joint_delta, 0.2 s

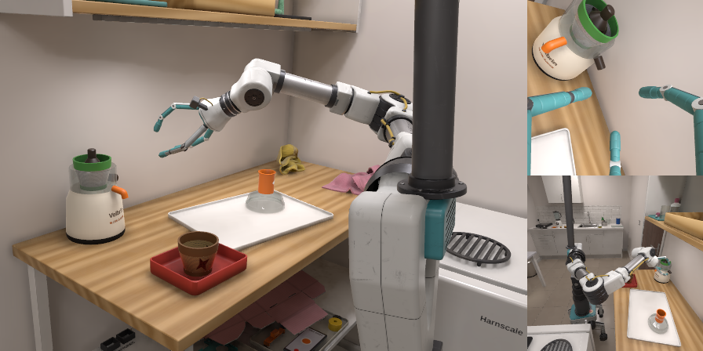R joints 122 72 -98 104 -105 52 -90, 717 -322 227, 82 11 -56, 40 -82 41, 73, tips 0 -43 199, 37 22 200, -37 21 199. Torso joints 255. Base. Camera -51 649 533, 42 -86 -30, -89 -46 6

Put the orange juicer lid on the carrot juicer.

R492599506559468489500501t500500500i500500500m501500500 B500500500
